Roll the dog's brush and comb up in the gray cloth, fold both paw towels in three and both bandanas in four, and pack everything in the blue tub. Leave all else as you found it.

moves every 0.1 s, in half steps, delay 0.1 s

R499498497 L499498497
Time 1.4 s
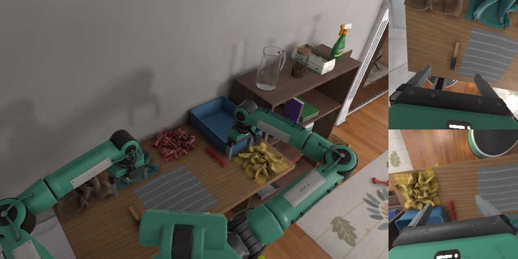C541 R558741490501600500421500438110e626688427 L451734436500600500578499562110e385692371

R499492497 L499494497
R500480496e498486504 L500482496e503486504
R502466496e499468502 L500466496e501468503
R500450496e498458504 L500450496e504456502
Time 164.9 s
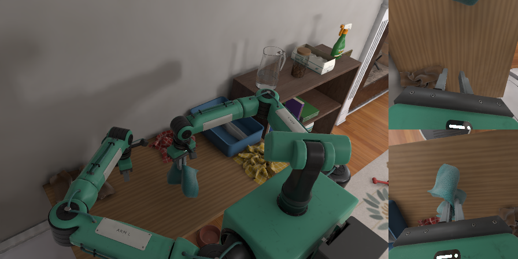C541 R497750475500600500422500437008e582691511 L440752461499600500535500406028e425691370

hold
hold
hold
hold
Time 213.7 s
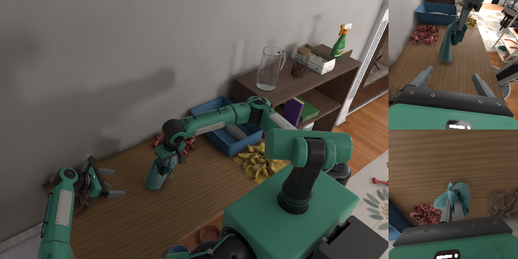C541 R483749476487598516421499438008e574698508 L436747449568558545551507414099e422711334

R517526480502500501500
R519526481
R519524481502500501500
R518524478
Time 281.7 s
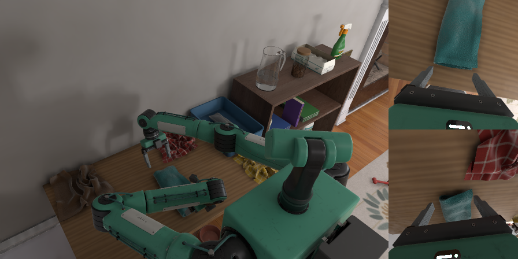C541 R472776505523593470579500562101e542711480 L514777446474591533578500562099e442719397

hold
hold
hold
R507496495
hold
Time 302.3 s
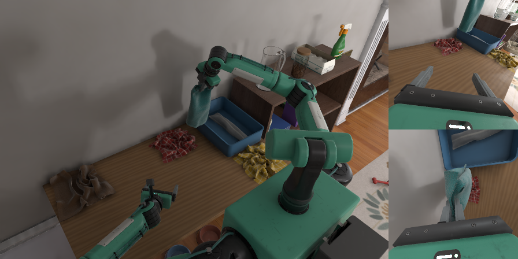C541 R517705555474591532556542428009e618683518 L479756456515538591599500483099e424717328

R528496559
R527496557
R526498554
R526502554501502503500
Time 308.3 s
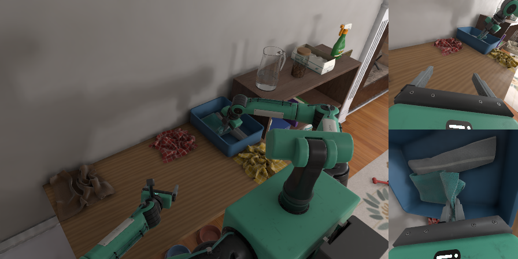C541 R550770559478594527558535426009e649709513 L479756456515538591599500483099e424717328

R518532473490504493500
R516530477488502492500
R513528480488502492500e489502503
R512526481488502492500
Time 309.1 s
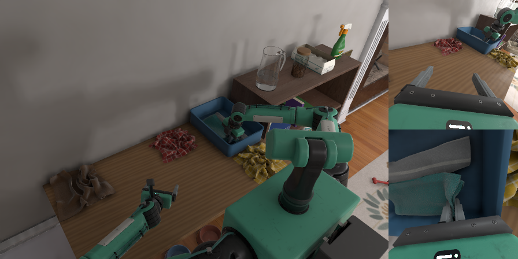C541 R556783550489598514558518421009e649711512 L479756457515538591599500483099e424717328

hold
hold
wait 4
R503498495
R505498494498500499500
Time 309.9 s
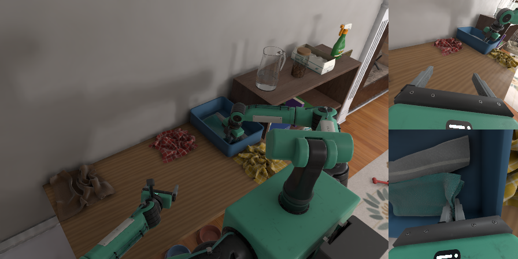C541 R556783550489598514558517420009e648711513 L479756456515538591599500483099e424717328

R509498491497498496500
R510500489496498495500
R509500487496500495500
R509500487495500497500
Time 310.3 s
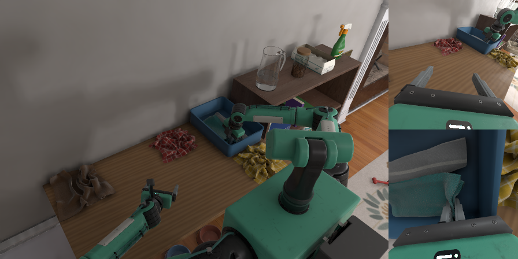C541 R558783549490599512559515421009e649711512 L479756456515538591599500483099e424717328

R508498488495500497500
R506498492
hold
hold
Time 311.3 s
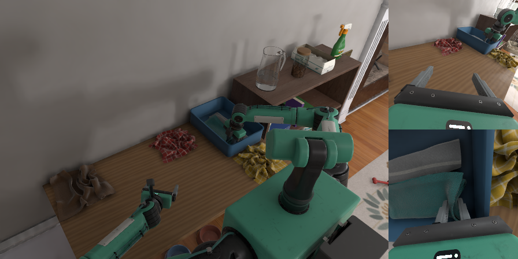C541 R559784547492599510559513420024e650711512 L479756456515538591599500483099e424717328

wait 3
R502496496
R503494495
R506488492
R507484490501500498500
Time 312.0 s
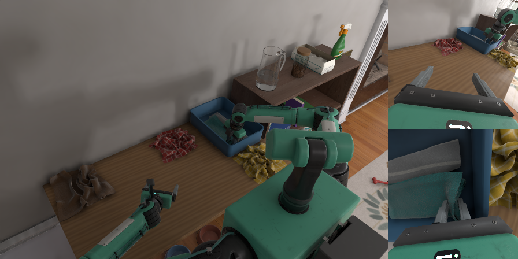C541 R559783546492599509559512420026e650711512 L479756457515538591599500483099e424717328

R508478488
R505476489
R505472491
R504470493
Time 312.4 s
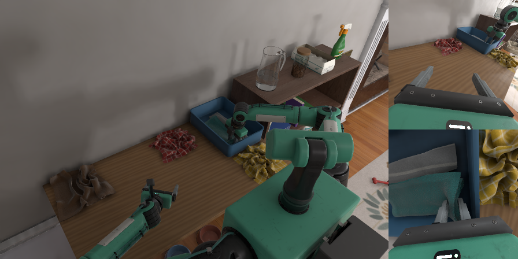C541 R561780545493599510559512420026e652710512 L479756456515538591599500483099e424717328

R505464496
R505460496500502500508
R502456496
R499456497502500501511
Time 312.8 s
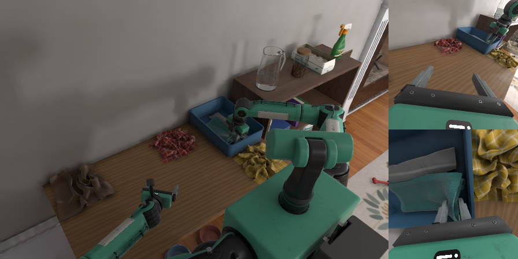C541 R561773544493599510559512420034e654708511 L479756457515538591599500483099e424717328

R495456506
R491456513504500502512
R484454523504500505500e485482508
R482454527504500505503
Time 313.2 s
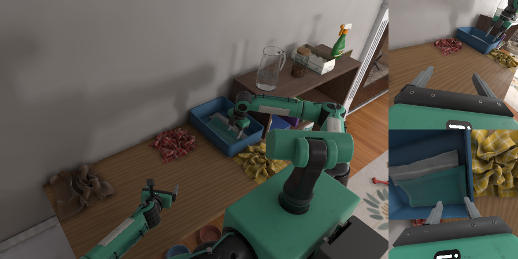C541 R560764545492599511559514420057e653705512 L479756456515538591599500483099e424717328

R486464522
R490476515502500501500
hold
R499494502
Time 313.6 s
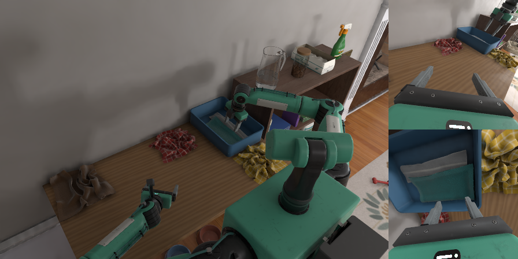C541 R557756550490599513558517421060e650702513 L479756457515538591599500483099e424717328

R501498498
hold
hold
hold
R492498494 L492500498496502503500
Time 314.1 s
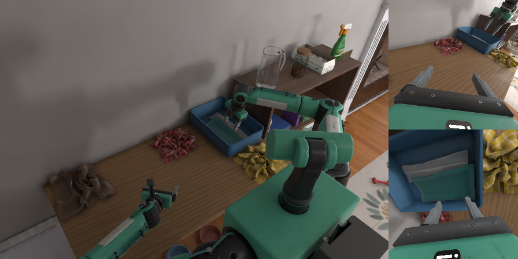C541 R557756551490599514558517421060e650702513 L479756456515538591599500483099e424717328

R483496489 L482500500492504507491
R472494481499498497500 L469498500486506513500
R462492474497498496495 L460500500480508517493
R455494470 L454500499477510519500
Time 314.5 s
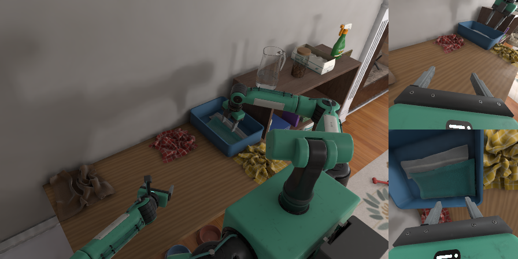C541 R552756548491599513559516421060e647702514 L474757457516546587598505480084e423710329

R451496468496500498500 L454502499477510519493
R450496465496500498500 L454502497477510519500
R449496465496498498496 L454502499476510521493
R445496463496498498500e443496511 L454502499476510521500e509408543
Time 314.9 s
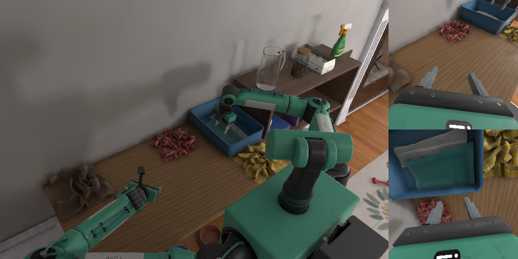C541 R543755542492599511559513421055e638703516 L465757456515560578595513472077e421690334

R443498462 L454504497477510519495e513424540
R441498461497500496500 L454504497476512517500e513438536
R438500459497500496495 L454502497477512515495e510460532
R434502457496498498500 L456504498476514512500e505484525
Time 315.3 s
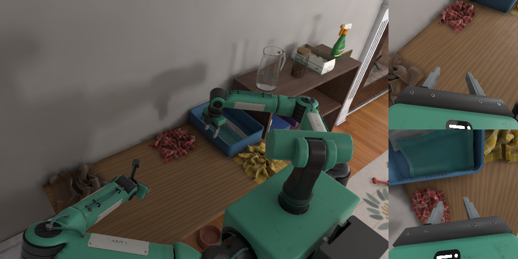C541 R529755534494600508560510421046e626703518 L454758456511576564590520460060e423673342

R432504454 L457508496476514512495e500506522
R428504452498500499500 L457508496476516512500e497518519
R425504450498500499495 L457508496476516512495e496524521
R424506447496498498500 L459508497476514512500e496528525
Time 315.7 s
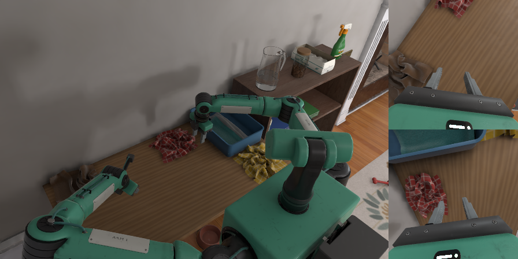C541 R514756524495600506561508421041e612703518 L444760455511587548583519447050e424672345

R422508446 L459510497476514512495e498524530
R422510446498500499500 L459510497477514513500e501512537
R424510447498500499494 L463508497477514513495e505502543
R426508446498500499500 L465506498476514512500
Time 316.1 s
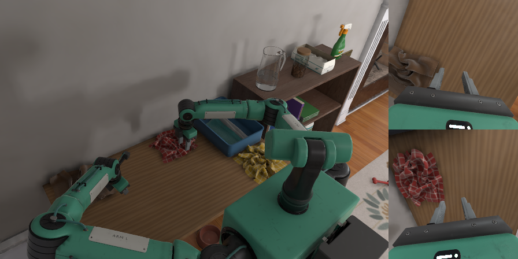C541 R497758513497600504561505421035e594705515 L435762455507595531575515436040e423677350

R428510447498498499500 L469506500476514512496
R430510448496498498500 L470506501481512511500
R430512448496500498494 L475506501485510508496
R431514446 L476506499487506504500
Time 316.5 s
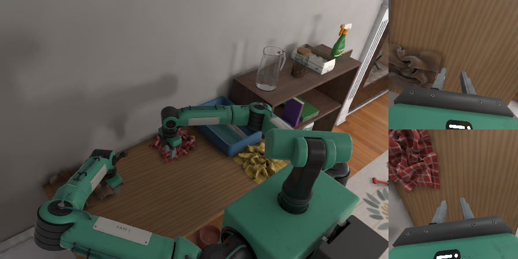C541 R482761502499600502562502422029e577706509 L428764455503599515568509427032e424676358

R433516447500500500500e425504457 L479504501487506504496
R433516447498500499500 L481504502487506504500
R435516451 L484504501487506504500
R452512462 L488504501489506503500
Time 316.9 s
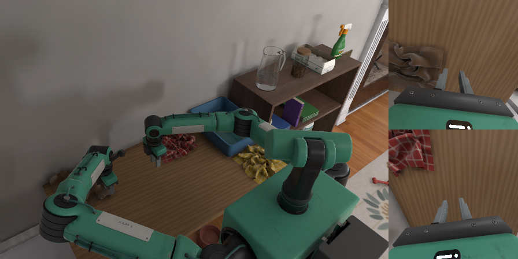C541 R467765490500600501562500422029e561707499 L423766455501600505564503423028e426676364

R471506474500500500500 L495500502493504501500
R489502487 L502498501497502501500
hold
R504498500499500502500
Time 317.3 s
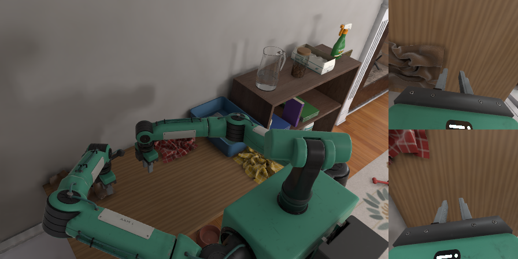C541 R461767486501600501562500422029e553709493 L422766455500600500562500422028e426677368

hold
B500501500
B501508500
B503522500
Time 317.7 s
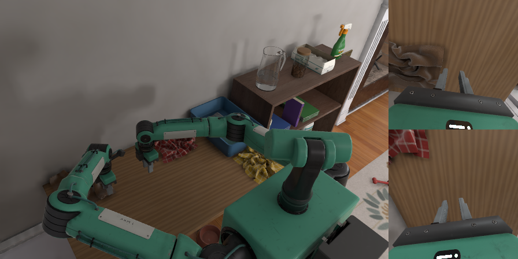C541 R461767486500600500562500422029e554709493 L422766455500600500562500422028e426677368

R497498496 B505537500
L492502494 B506549500
B507557501
B507558501
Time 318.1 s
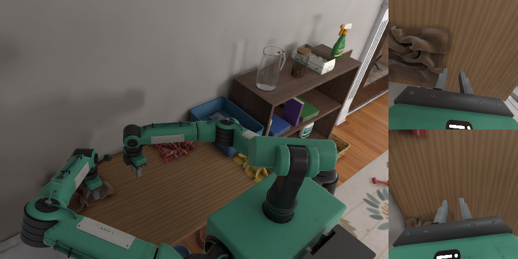C541 R446767477500600500562500422029e541709486 L407766446500600500562500422028e414677360

B506554501
B505546500
B504534500
B503519500
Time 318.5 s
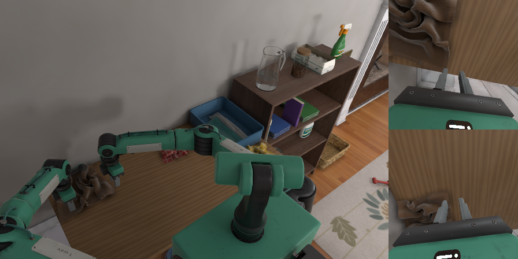C541 R427767465500600500562500422029e522709474 L388766434500600501562500422028e395677348

hold
hold
hold
hold
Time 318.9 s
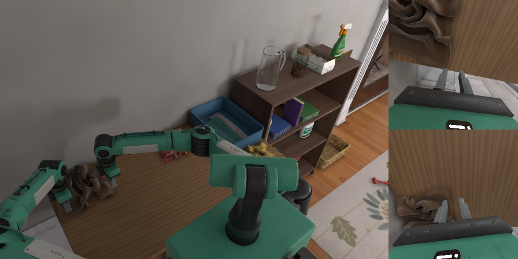C541 R425767464500600500562500422029e518709472 L386766433500600500562500422028e391677346

hold
hold
hold
hold
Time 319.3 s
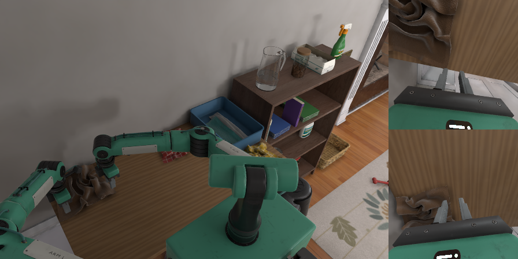C541 R425767464500600500562500422029e517709471 L385766433500600501562500422028e391677345

hold
hold
R498512504 L496510500
R495526509502500501500 L487526503502500501500
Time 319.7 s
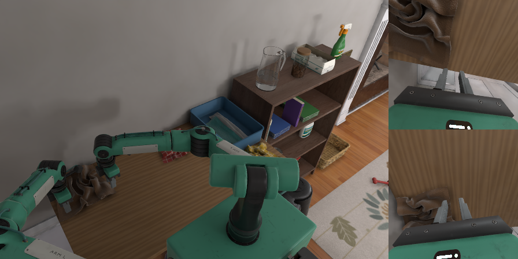C541 R425767464500600500562500422029e518709471 L386766433500600501562500422028e391677346

R493544514504500502500 L480544508
R491554518503500504500 L475552510503500504500
R492556516503500504500 L478552507503500504500
R493548514504500505500 L486546506504500505500e502528517
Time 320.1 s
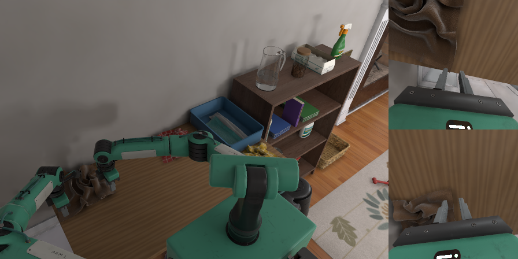C541 R423777467499600502562502422029e516713469 L381776434499600502562502422028e391683348

R497540505 L494538504e504520518
R502534501 L500532500
R503528499 L503526499
R503522499 L503522499
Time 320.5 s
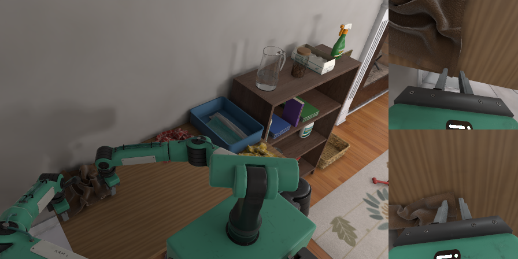C541 R422786468498600503562504422029e516718467 L379785435497600503562504422028e391687350

R503514499 L503514499
R504506500 L503506499
R504500500 L503500499
hold
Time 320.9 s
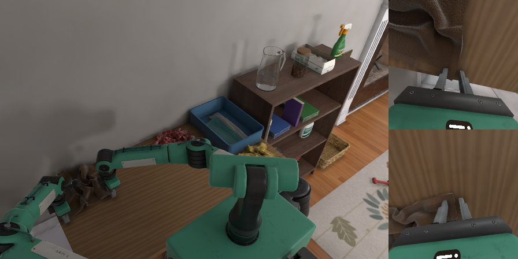C541 R422789468497600503562504422029e515720466 L379788435498600503562504422028e391689351

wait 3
R504498500
L501496498
hold
hold
